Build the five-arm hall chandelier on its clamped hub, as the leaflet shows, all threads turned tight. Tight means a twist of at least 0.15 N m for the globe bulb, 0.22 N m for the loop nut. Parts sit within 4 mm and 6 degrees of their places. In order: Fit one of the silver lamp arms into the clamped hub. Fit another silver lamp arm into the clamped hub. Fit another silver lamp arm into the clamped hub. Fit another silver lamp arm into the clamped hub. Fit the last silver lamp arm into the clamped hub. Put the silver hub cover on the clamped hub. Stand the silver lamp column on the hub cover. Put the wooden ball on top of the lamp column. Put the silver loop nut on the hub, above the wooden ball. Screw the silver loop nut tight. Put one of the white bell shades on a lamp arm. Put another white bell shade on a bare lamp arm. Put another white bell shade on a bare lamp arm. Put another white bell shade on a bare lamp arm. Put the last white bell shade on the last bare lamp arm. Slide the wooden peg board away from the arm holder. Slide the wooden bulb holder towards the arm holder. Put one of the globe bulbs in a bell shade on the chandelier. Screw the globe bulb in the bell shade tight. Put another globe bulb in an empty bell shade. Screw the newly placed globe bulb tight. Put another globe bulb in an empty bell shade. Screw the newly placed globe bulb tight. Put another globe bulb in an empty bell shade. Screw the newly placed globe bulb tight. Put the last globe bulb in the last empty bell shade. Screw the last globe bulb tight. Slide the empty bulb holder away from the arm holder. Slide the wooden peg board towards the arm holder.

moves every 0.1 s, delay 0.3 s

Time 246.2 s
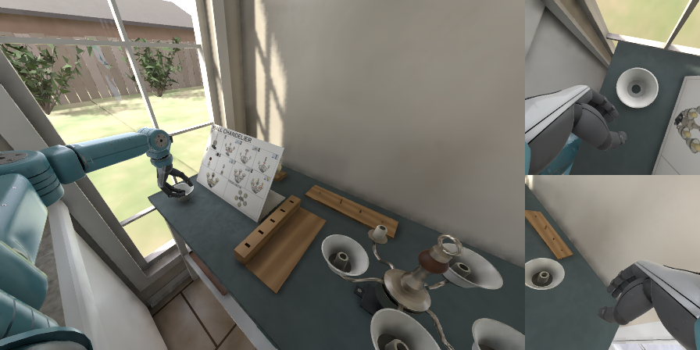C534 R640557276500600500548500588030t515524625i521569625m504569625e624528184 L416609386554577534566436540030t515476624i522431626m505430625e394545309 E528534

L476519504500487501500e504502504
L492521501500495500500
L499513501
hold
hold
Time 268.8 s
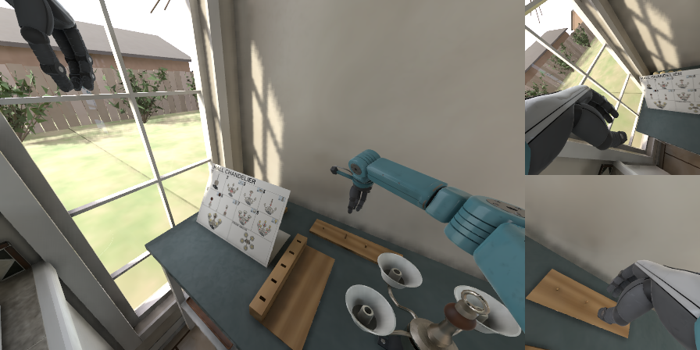C528 R590613384484598487577521561033t515522625i521571625m504571625e599558305 L426500328500600500527500404030t516476624i521431625m504431625e408507265 E484528

R500538500
R500526500
R500514500
hold
hold
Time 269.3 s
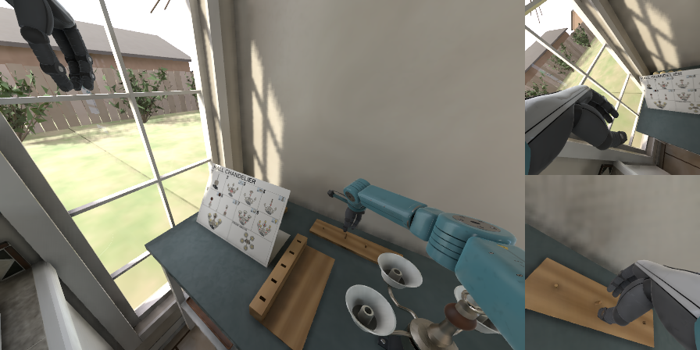C528 R590637385484598487577521560033t515522625i521571625m504571625e593567306 L426500328500600500527500404030t516476624i521431625m504431625e408507265 E484528

hold
hold
R500505500t500506500i500496500m500495500
R500510500
R499513500t500506500i500496500m500495500
R500512500t500505500i500496500m500495500
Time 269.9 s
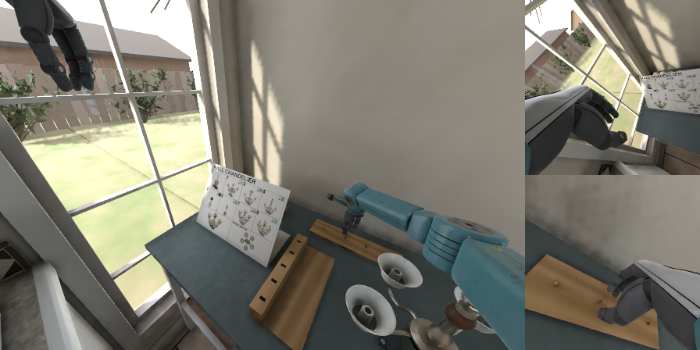C528 R591639385484598487577520561032t515523625i521571625m504570625e592568306 L426500328500600500527500404030t516476624i521431625m504431625e408507265 E484528

R500511500t500505500i500496500m500495500
R500510500i500496500m500495500
R500506500t500505500i500496500m500495500
Rt500505500i500496500m500495500
R500500500t500505500i500496500m500495500
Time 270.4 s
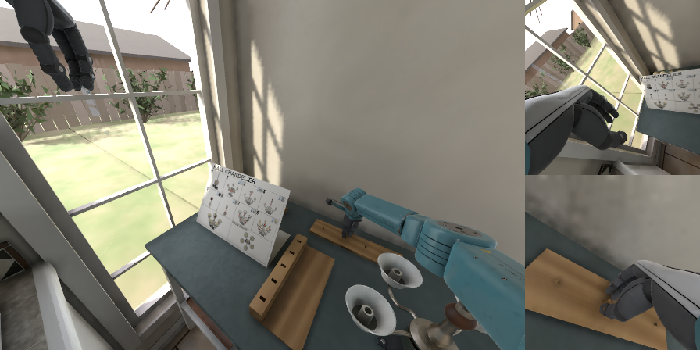C528 R590645385484598487577521560016t515532625i521564625m504562625e589571306 L426500328500600500527500404030t516476624i521431625m504431625e408507265 E484528

Rt500505500i500496500m500495500
Rt500505500i500496500m500495500
Rt500506500i500495500m500495500
Rt500500499i500495500m500496500
Rt500499499i500495500m500500499
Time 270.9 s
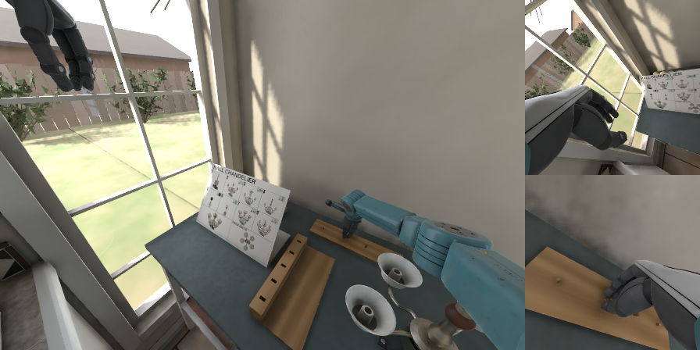C528 R590645385484598487577520561002t515538625i521558625m504554626e589571306 L426500328500600500527500404030t516476624i521431625m504431625e408507265 E484528

Rt500505498i500499499m500499499
Rt500511497i500497498m500498498
R500500500t501516496i500495498m500496499
Rt501511497i500495498
hold
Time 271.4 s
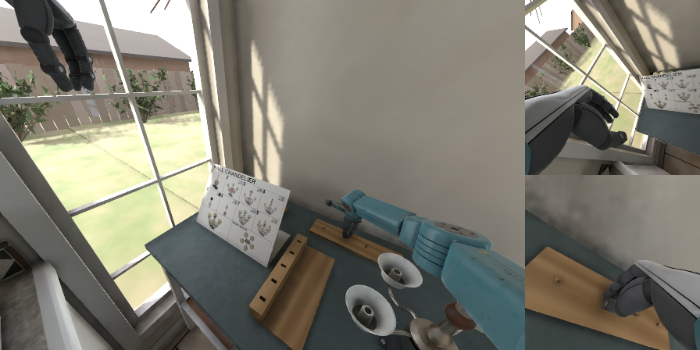C528 R590645385484598487577520561000t515541624i521555625m504553625e589571306 L426500328500600500527500404030t516476624i521431625m504431625e408507265 E484528

Re499496502
Re499492504
Re500489505
R500500500t500505498e500489505
Re499490505
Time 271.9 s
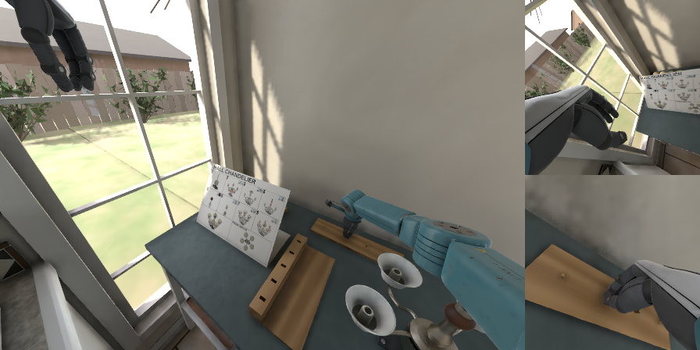C528 R590646385484598487577520561000t516546623i521552624m504551625e589570307 L426500328500600500527500404030t516476624i521431625m504431625e408507265 E484528

R500500500e498490504
Rt501506498e497490504
Re497490504
Ri499497499e496491505
Rt501506498i499496499e495491505
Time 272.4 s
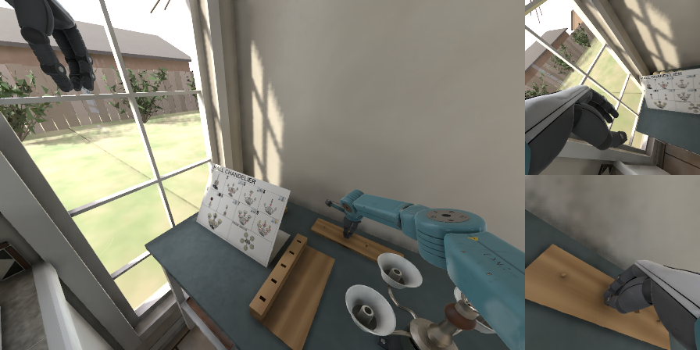C528 R590645385484598488577520561000t515546623i521552624m504551625e588564309 L426500328500600500527500404030t516476624i521431625m504431625e408507265 E484528

Re494491504
Rt501507497m500497498
hold
Ri500495498
Rt502508497
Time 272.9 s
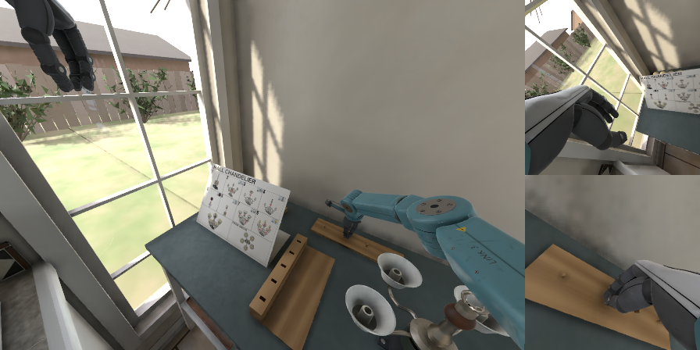C528 R590646385484598488577520561000t514546623i521553625m504551625e586560311 L426500328500600500527500404030t516476624i521431625m504431625e408507265 E484528

hold
Ri499495498
R503500498t502508497
R509500494m501497499
R515501489499500500500t501506498i499496498
R520500485t501504499i499497499
R522500483m500498499
R524500483
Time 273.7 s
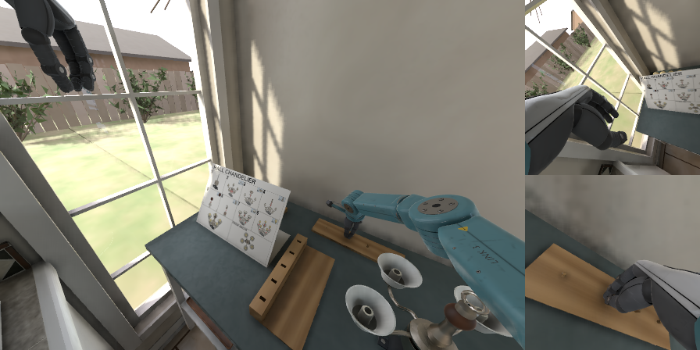C528 R593646384484598487577520561000t515547623i521553625m504551625e590559309 L426500328500600500527500404030t516476624i521431625m504431625e408507265 E484528

R523500483m500498499
R524500482
R524500482i500496498
R524500483
R523501483e521501481
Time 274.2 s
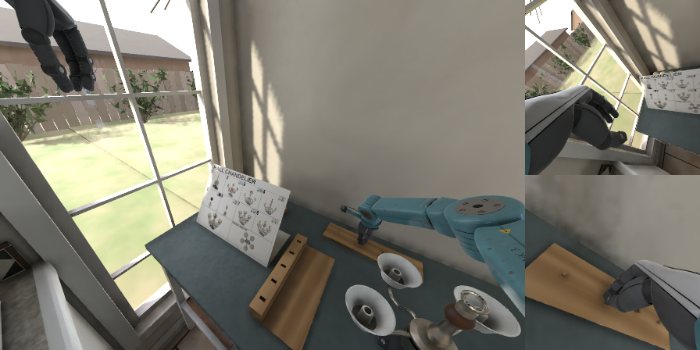C528 R605646374484598487577521561000t515547623i521553625m504551625e602555303 L426500328500600500527500404030t516476624i521431625m504431625e408507265 E484528

R523500483
R524500483t500503498i499497499
R522500484t501505498i499496499
R519500486t501503499i499497499
R515500489t501504499
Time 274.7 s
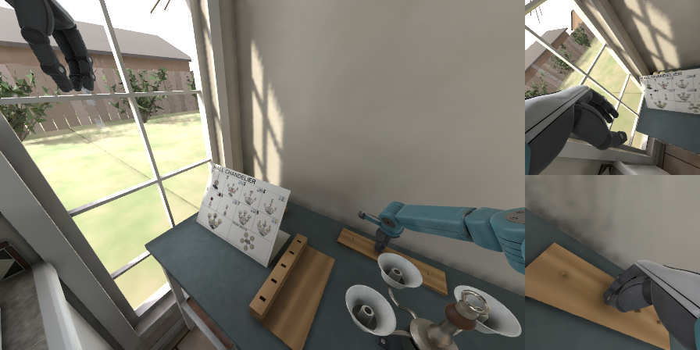C528 R617645366484598487577521560000t515547623i521553624m504551625e613554294 L426500328500600500527500404030t516476624i521431625m504431625e408507265 E484528

R509500493t501505498i500496498
R504500497
R501500499
Ri499496499
hold
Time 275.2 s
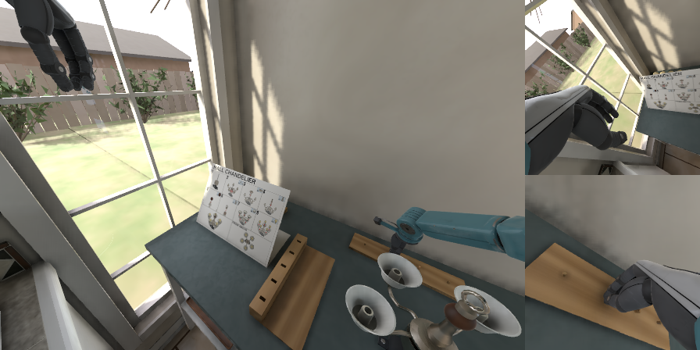C528 R624645360484598487577521561000t516547623i521553624m504551625e617554289 L426500328500600500527500404030t516476624i521431625m504431625e408507265 E484528

hold
Rt501503499i499497499m500499499
R499500499t500495501i500502500m500504500
R498499499t500487501i500508500m500509500
R498498498t499483502i500510501
R498496498i500509500m500511500
R498493499i500507501m500510501
R499489500i500504500
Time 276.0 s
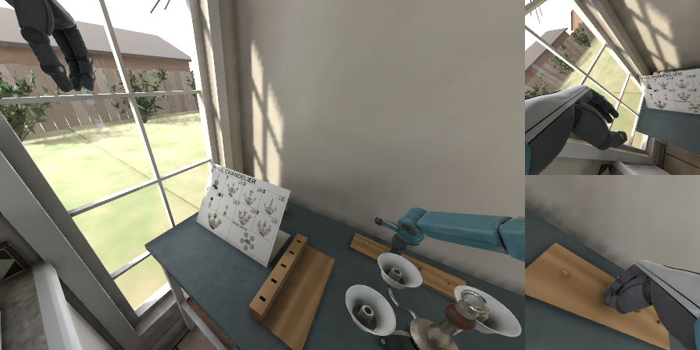C528 R624645359484598487577521560001t515540624i521557625m504555624e617554289 L426500328500600500527500404030t516476624i521431625m504431625e408507265 E484528

R499487500m501505501
R500492500m501502500
Ri500499500m500499500
R500500500i500498500m500496500
hold
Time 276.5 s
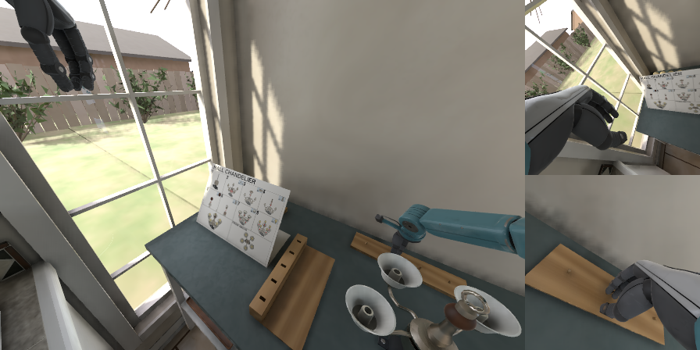C528 R623641359484598487577521560021t515530625i521566625m504567626e619552287 L426500328500600500527500404030t516476624i521431625m504431625e408507265 E484528

Ri500498500
hold
hold
R500488500t500495500i500505500m500505500 L498500498
R499475501t500489500i500511500m500511500 L497501496
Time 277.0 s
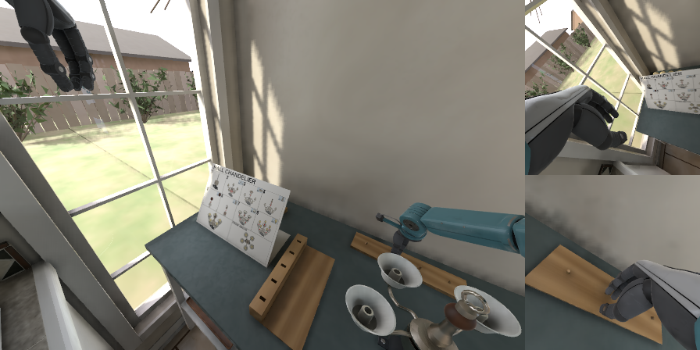C528 R623640359484598487577521560019t515530625i521563625m505564626e619552286 L426500328500600500527500404030t516476624i521431625m504431625e408507265 E484528

R493462501t500484500i500516500m500515500 L498500496
R485454502t500482500i500518500m500516500 L499500498
R479447503t500481500i500518500m500518500
R475444504499501500500t500481500i500518500m500519500
R473442504498501500500t500483499i500514500m500518499e498485503
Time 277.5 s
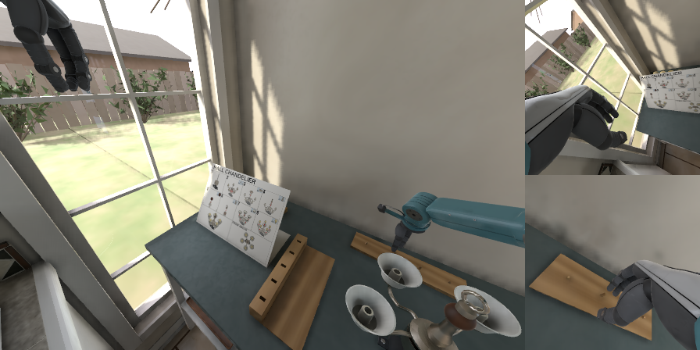C528 R619623360484598487577521561053t515513625i521581626m504581626e622548282 L425500327500600500527500404030t516476624i521431625m504431625e407507264 E484528

R472441504i500510499e495483507
R473441504i500506500e493483510
R474443503498501500500e490483512
R475446503t500499500e488483513
R477450503e487482513
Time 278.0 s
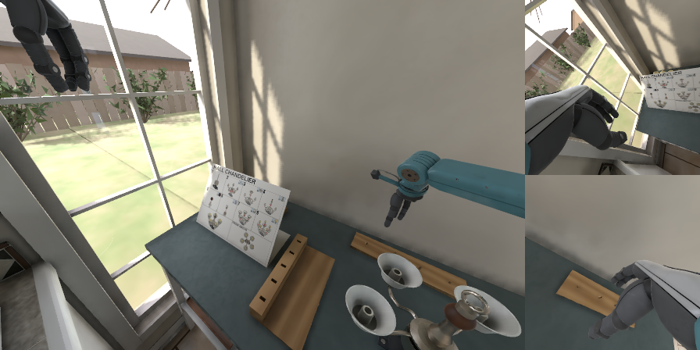C528 R606595361484598486577521560091t515494624i521600625m504601625e621541284 L425500327500600500527500404030t516476624i521431625m504431625e407507264 E484528

R482461503
R487472502499500500500
R493485501
hold
hold
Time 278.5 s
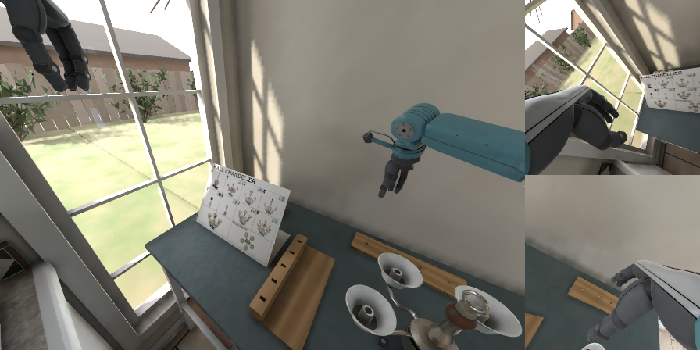C528 R596572362484597484578522558093t515493624i521601626m504601625e615532290 L425500326500600500527500404030t516476624i521431625m504431625e407507264 E484528

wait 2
B500500501
B500500510
B500499527
B501499545
B501499555
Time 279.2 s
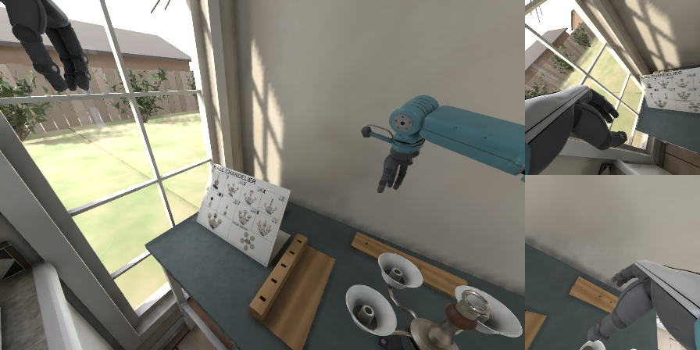C528 R595570363484597484578523558093t515493624i521601626m504601625e615532289 L425500326500600500527500404030t516476624i521431625m504431625e408507265 E484528

B501499555
B500499548
B500499534
L501500500 B500499516
hold
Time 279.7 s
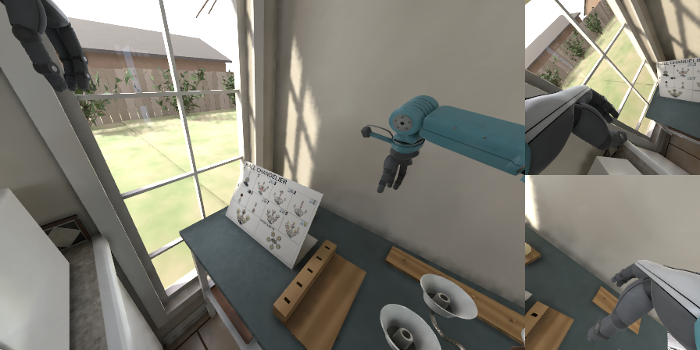C528 R595570363484597484578523558093t515493624i521601626m504601625e616532289 L425500326500600500527500404030t516476624i521431625m504431625e408507266 E484528

hold
hold
hold
hold
hold
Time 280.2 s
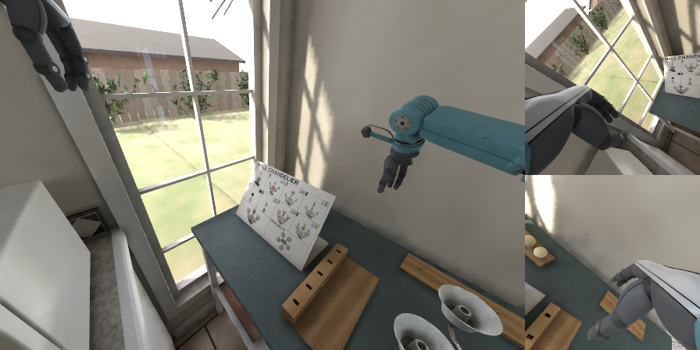C528 R595570363484597484578523558093t515493624i521601626m504601625e614532290 L425500327500600500527500404030t516476624i521431625m504431625e407507264 E484528

hold
R500505500e500513503 L500505501e498503500
R499513501e500530507 L499514502e496511501
R500523501499500500500e500542509 L499522503e494520503
R500528502e500545508 L499527503499500500500e492524503
R500526501e500540506 L500526501e491522502
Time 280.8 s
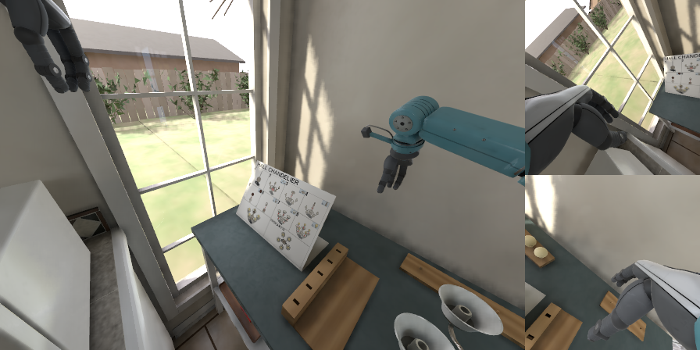C528 R595571362484597484578523558093t515493624i521601626m504601625e615534291 L425501326500600500527500404030t516476624i521431625m504431625e407506264 E484528

R500522499e500534505 L500522499e492520501
R500519499e500533505 L500519498e493518501
R500518500e499534506 L501518499e494517501
R500513500e498532507 L501513498e496514500
R500505499e498521505 L501505497501500500500e499507500
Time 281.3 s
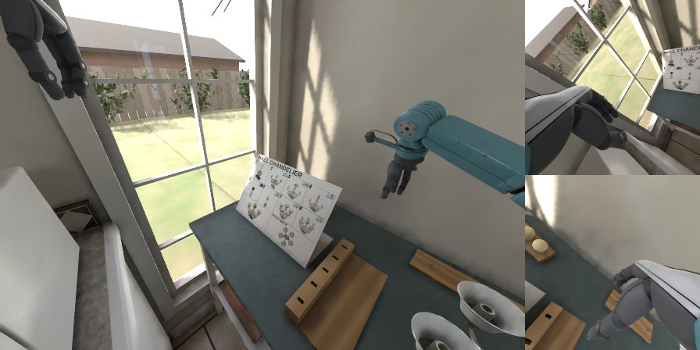C528 R597573358484597484578523558093t515493624i521601626m504601625e616545290 L427502322500600499527499404030t516476624i521431625m504431625e404507261 E484528

R500499499501500500500
hold
L500500500
R500502500
hold
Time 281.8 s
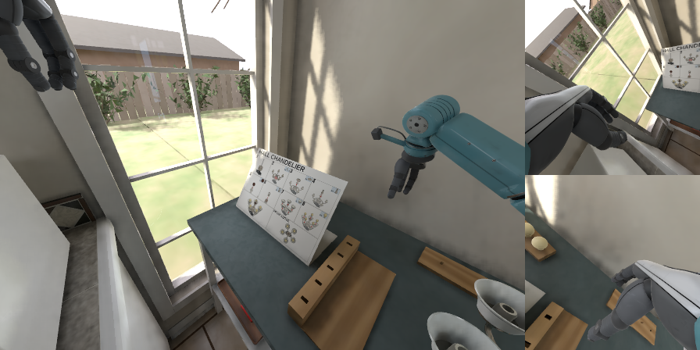C528 R597570355484597485578522559093t515493624i521601626m504601625e616548289 L428499319500600500527500404030t516476624i521431625m504431625e403505258 E484528

R500502504499504502500
R500506512498510506500
R500510520497516511500e488498513
R500513526497521515500e484496517
R500515529497525516500
